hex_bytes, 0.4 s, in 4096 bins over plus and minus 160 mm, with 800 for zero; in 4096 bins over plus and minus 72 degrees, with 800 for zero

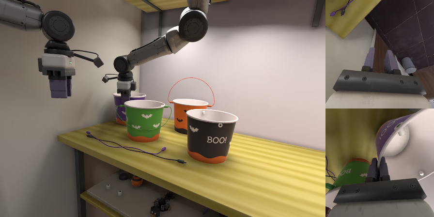R -168 141 808, 1 98 21, 4 -21 98, 6. L -287 73 488, -1 100 0, 21 0 -98, 27. Base. Camera 275, 1 21 98, 100 -6 0

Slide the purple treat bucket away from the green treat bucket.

6C293D8967F982572FED1800800800800800800B70800800800
